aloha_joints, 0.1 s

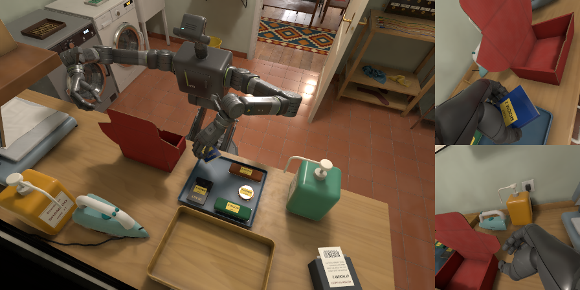R joints 113 68 -74 91 115 -59 46, 561 -263 220, 4 80 -60, 100 -5 0, 20, tips 15 29 124, 21 64 126, 4 64 125, -12 65 122, -28 67 109. L joints 121 57 -87 99 100 -72 8, 532 226 120, 0 0 -100, -80 60 1, 70, tips 16 -5 124, 21 -90 125, 4 -90 125, -13 -90 121, -26 -83 111. Torso joints 177. Base. Camera 1096 470 897, -60 -21 -77, -36 93 3
[2.111, 0.999, -1.524, 1.736, 1.744, -1.250, 0.142, 0.73, 0.016, -0.005, 0.124, 0.021, -0.090, 0.125, 0.004, -0.090, 0.125, -0.013, -0.090, 0.121, -0.026, -0.083, 0.111, 1.973, 1.180, -1.300, 1.587, 2.003, -1.026, 0.807, 0.21, 0.015, 0.029, 0.124, 0.021, 0.064, 0.126, 0.004, 0.064, 0.125, -0.012, 0.065, 0.122, -0.028, 0.067, 0.109, 0.177, 0.000, 0.000, 0.000]

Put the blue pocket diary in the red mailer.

[2.177, 0.894, -1.571, 1.800, 1.585, -1.282, 0.560, 0.57, 0.016, -0.024, 0.123, 0.021, -0.081, 0.125, 0.004, -0.084, 0.125, -0.012, -0.087, 0.121, -0.027, -0.087, 0.109, 1.972, 1.180, -1.300, 1.585, 2.003, -1.026, 0.806, 0.21, 0.015, 0.029, 0.125, 0.021, 0.064, 0.126, 0.004, 0.064, 0.125, -0.012, 0.065, 0.122, -0.028, 0.066, 0.109, 0.177, 0.000, 0.000, 0.000]
